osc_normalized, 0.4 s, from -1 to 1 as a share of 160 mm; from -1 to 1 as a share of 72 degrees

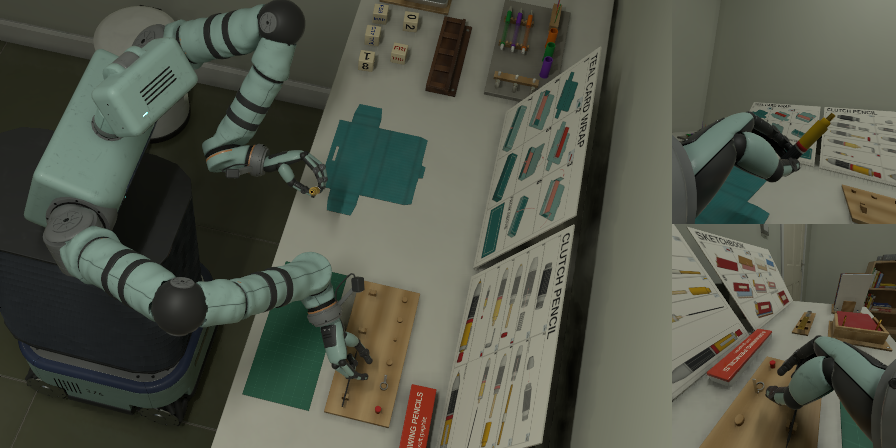R 695 -276 56, 71 0 -71, 0 -100 0, 10, tips 13 23 104, 13 55 105, 5 36 62. L 519 39 135, 80 -47 -38, -60 -63 -49, 10, tips 13 -28 104, 17 -50 105, 4 -50 105. Base. Camera 791 -1051 1777, -11 52 -84, 97 24 2

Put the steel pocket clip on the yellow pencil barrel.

[0.061, -0.002, -0.029, 0.000, 0.000, -0.003, 0.74, 0.000, 0.000, 0.000, 0.000, 0.000, 0.000, 0.000, 0.000, 0.000, 0.000, 0.000, 0.000, 0.000, 0.000, 0.000, 1.00, 0.000, 0.000, 0.000, 0.000, 0.000, 0.000, 0.000, 0.000, 0.000, 0.000, 0.000, 0.000]
